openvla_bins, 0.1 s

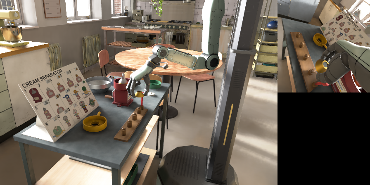R 3 8 1214, -3 92 38, -94 10 -34, 51, tips 19 21 149, 31 90 150, 8 91 150, -14 50 68. Base. Camera 599, 3 -93 -38

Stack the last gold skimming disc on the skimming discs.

124 111 129 126 135 130 80 129 129 128 128 128 128 128 128 128 128 128 128 128 128 128
